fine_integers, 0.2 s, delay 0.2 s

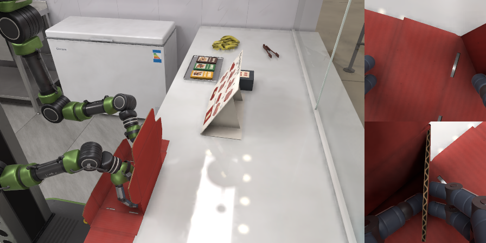R 590 -92 822, 46 -30 -84, -57 -82 -1, 0, tips 0 -6 141, 12 11 145, -12 8 143. L 556 155 830, 39 5 -92, 22 -97 4, 108, tips 0 62 146, 12 -63 147, -12 -63 146. Base. Camera 905 -690 1661, -19 78 -60, 98 22 -1
58993,-9169,82225,27373,-8532,8248,0,0,-617,14115,1151,1058,14506,-1152,840,14277,55615,15480,82972,-30514,-3573,-6327,10809,0,6240,14588,1151,-6301,14675,-1151,-6257,14644,0,0,0

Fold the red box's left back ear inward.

59061,-9155,81241,27428,-8510,8138,0,0,-17,13859,1152,86,14177,-1151,415,14212,57470,13606,83063,-30234,-2897,-8110,11100,0,6540,14488,1151,-6310,14676,-1151,-6292,14637,-6,-2,-1
